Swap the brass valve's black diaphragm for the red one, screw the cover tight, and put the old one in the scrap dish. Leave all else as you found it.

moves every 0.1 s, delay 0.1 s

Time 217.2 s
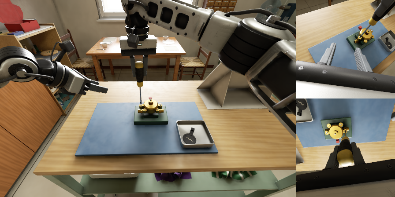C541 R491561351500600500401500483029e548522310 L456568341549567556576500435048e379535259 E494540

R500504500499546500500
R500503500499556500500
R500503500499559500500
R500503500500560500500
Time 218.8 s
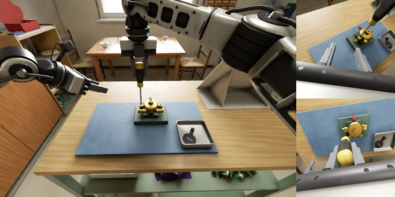C541 R491561351500600500600500491029e549520310 L456568341549567556576500435048e379535259 E494540

R499503500500560500500
R500503500499560500500
R500503500499559500500
R500503500499559500500
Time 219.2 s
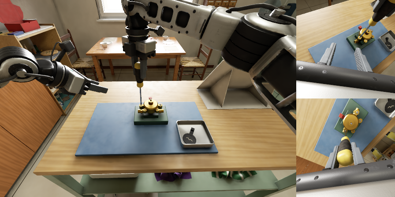C541 R491561351500600500565500424029e549519309 L456568341549567556576500435048e379535259 E494540

R499503500500556500500
R500503500500535500500
R500503500499513500500
hold
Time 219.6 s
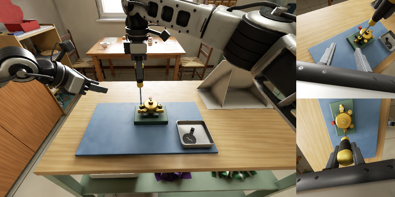C541 R491561351499600500508500400029e549519309 L456568341549567556576500435048e379535259 E494540

hold
R499499500
R499496500500496500500
R500496500500476500500
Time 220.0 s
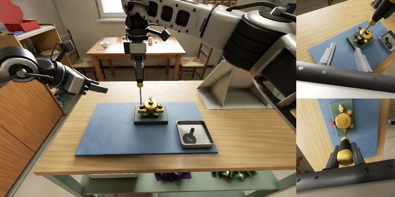C541 R491561351500600500508500400029e549519309 L456568341549567556576500435048e379535259 E494540

R500498499500454500500
R500500500500444500500
R500500500500442500500
R501499500500442500500
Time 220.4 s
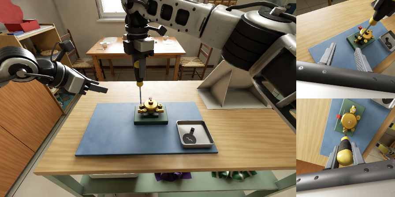C541 R491560351500600499576500435029e548519309 L456568341549567556576500435048e379535259 E494540

R500499500501441500500
R500500500501441500500
R500500500500442500500
R501500500500442500500
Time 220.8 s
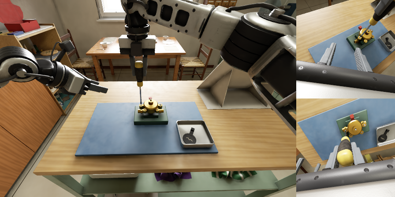C541 R491560351500600500600500507029e548519309 L456568341549567556576500435048e379535259 E494540

R500500500500442500500
R500500500500442500500
R500500500500441500500
R500500500500441500500
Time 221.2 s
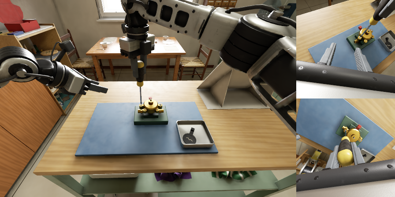C541 R491560351500600500559500581029e548520309 L456568341549567556576500435048e379535259 E494540

R500500500500442500500
R500500500500442500500
R500499501500441500500
R500499501500441500500
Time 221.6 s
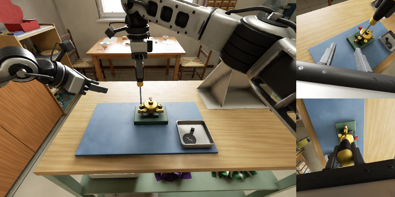C541 R491560351500600500465500594029e548521310 L456568341549567556576500435048e379535259 E494540

R500500500500442500500
R500500499500442500500
R500500500500442500500
R500500500500441500500
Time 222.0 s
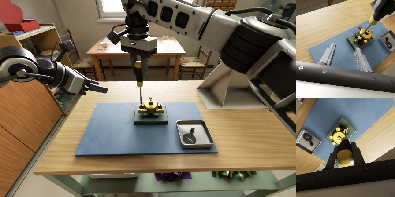C541 R491560351500600500410500543029e548521310 L456568341549567556576500435048e379535259 E494540

R500500500500445500500
R500503500500466500500
R500506500500492500500
R500505500500522500500
